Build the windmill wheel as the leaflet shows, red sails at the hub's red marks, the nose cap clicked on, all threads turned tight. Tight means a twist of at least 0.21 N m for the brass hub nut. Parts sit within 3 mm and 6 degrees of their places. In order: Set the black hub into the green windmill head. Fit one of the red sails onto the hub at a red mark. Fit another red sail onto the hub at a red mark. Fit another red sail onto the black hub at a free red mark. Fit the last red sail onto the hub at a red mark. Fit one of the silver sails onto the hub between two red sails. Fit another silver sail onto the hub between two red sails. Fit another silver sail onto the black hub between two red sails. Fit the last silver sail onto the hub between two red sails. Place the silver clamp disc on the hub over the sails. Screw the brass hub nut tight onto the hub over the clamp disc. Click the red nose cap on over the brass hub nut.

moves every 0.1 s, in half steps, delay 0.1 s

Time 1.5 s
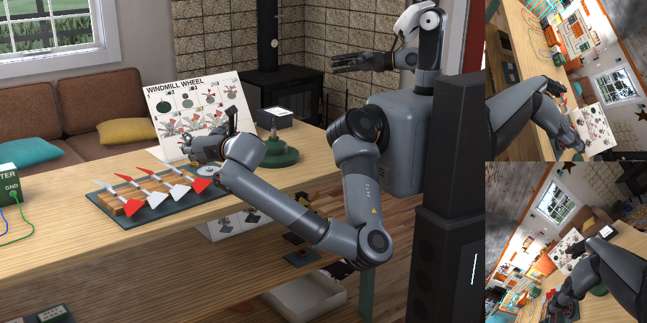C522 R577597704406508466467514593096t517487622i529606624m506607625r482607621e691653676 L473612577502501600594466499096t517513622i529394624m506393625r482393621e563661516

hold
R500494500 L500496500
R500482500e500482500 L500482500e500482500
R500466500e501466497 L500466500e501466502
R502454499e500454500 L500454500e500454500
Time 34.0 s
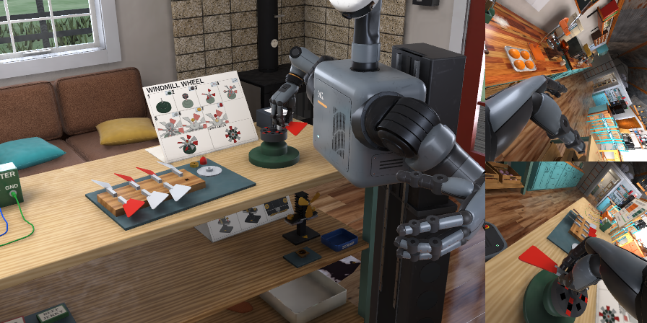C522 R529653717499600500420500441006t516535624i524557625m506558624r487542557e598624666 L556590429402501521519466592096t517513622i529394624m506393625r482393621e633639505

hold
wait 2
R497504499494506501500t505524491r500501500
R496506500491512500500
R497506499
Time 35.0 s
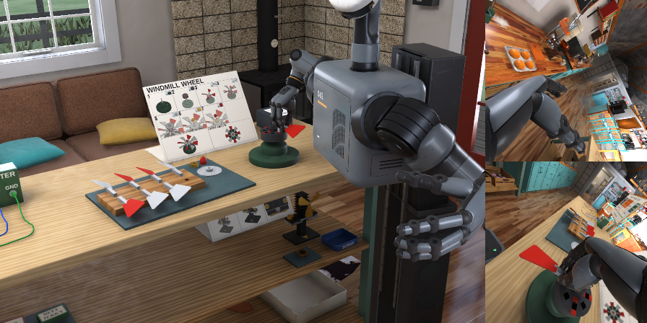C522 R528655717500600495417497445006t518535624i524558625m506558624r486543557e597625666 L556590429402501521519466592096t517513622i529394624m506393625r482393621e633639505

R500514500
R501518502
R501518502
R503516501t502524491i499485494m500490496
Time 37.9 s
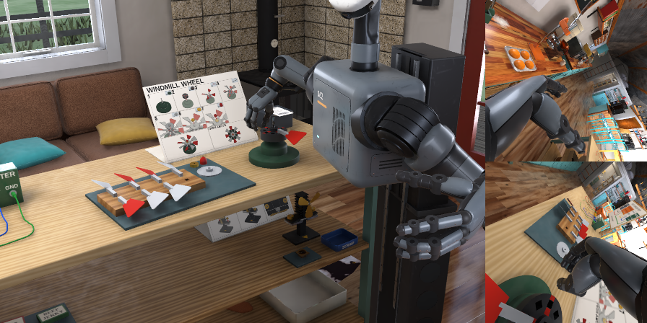C522 R504653711488596525417504445023t517527623i525566624m506567625r487540567e594631664 L556590429402501521519466592096t517513622i529394624m506393625r482393621e633639505

R408516455511496516500
R407516453502496512500
R406516454497496511500
R407516453494496510500
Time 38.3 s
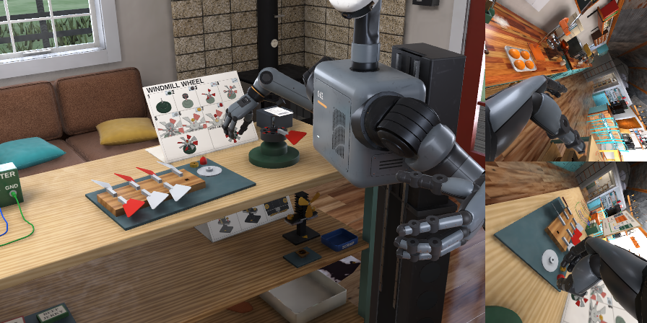C522 R484656701477593530418498443023t517527623i525566624m506567625r487540567e588638663 L556590429402501521519466592096t517513622i529394624m506393625r482393621e633639505

R409516452494496510500
R408514450494496510500
R408516450494496510500
R408516450493496508500
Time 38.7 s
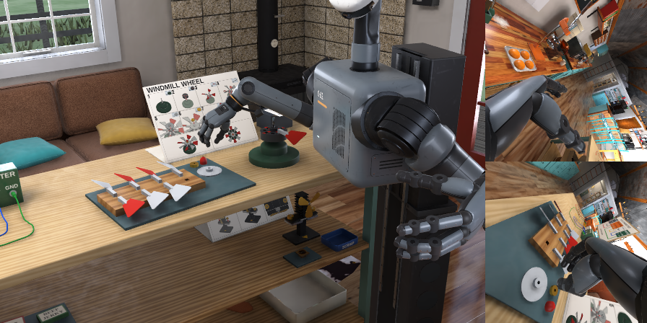C522 R463659691470592525420490441023t517527623i525566624m506567625r487540567e576643666 L556590429402501521519466592096t517513622i529394623m506393625r482393621e633639505

R406516451489496501500e420520508
R407514453484496493500
R411514456480498481500
R416514460480498472500
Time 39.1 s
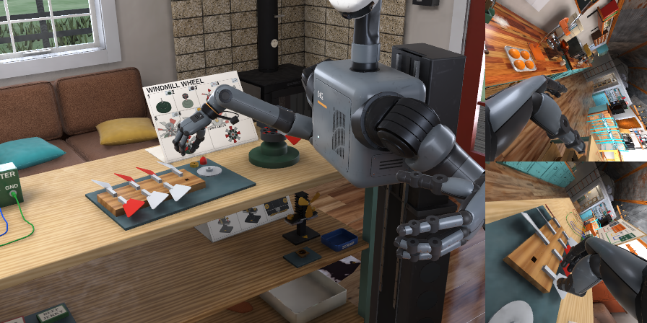C522 R443663680472595516422486439023t517527623i525566624m506567625r487540567e559646668 L556590429402501521519466592096t517513622i529394624m506393625r482393621e633639505

R417518462481498470500
R422522463483498470500
R431528467489500476500
R443534472493500483500
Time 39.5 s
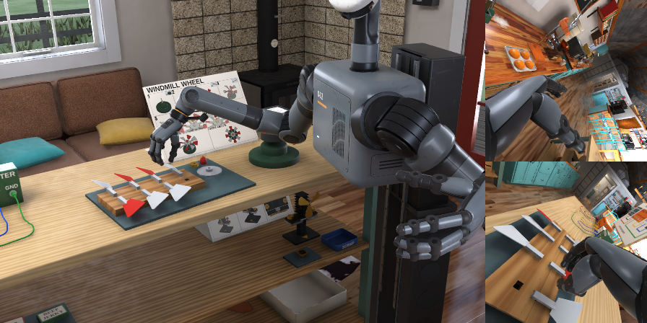C522 R426667671494600502420497440023t517527623i525566624m506567625r487540567e534642672 L556590429402501521519466592096t517513622i529394624m506393625r482393621e633639505

R466536480495500491500
R486530492
R497518499
hold
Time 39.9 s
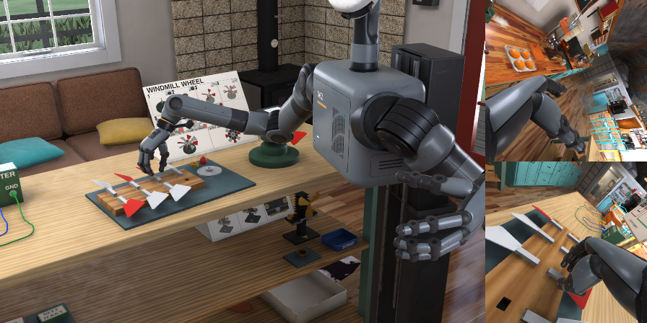C522 R420674668500600500420500440023t517527623i525566624m506567625r487540567e524640669 L556590429402501521519466592096t517513622i529394624m506393625r482393621e633639505

R502502499500500500500
hold
hold
hold
hold
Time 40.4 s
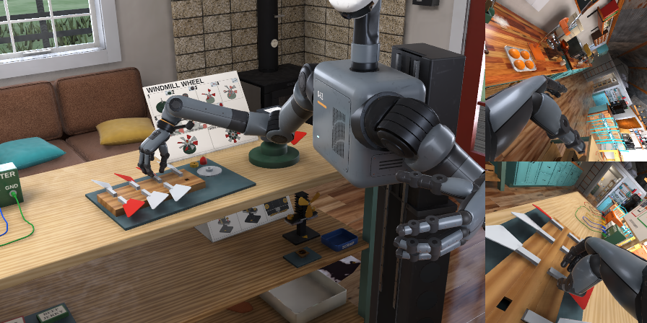C522 R420674668500600500420500440023t517527623i525566624m506567625r487540567e524640669 L556590429402501521519466592096t517513622i529394624m506393625r482393621e633639505

hold
R500506500
R498514501
R501518502
R501516502
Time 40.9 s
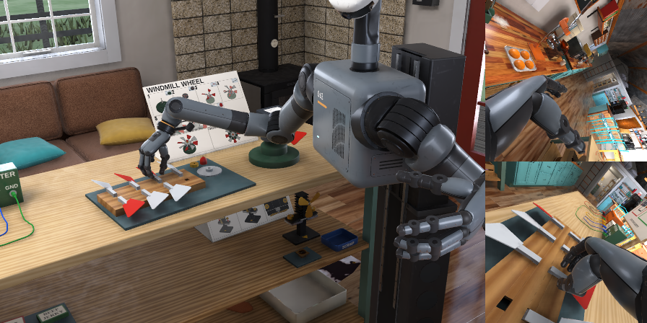C522 R420676668500600500420500440023t517527623i525566624m506567625r487540567e524641669 L556590429402501521519466592096t517513622i529394624m506393625r482393621e633639505

R500514500
R500512500
hold
R500502500
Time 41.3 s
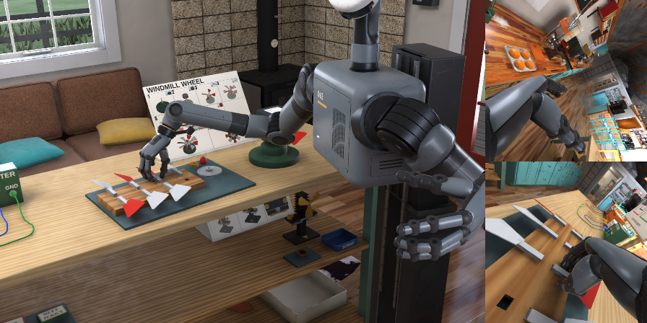C522 R420679668500600500420500440023t517527623i525566624m506567625r487540567e524641668 L556590429402501521519466592096t517513622i529394624m506393625r482393621e633639505

Rt500502500i500498500m500496499
Rt500504500i500496500m500494500
Ri500496500
Rt500504500i500495500m500495500
Rt500504500i500495500m500494500
